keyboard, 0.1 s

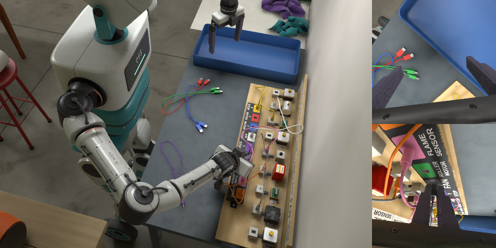R 230 1065 648, 47 70 54, -76 1 65, 12. L 170 947 1139, 0 100 0, 82 0 57, 128. Base. Camera 1124, 0 80 60, 100 -1 0

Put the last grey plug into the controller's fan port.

R> f4 s1 x11
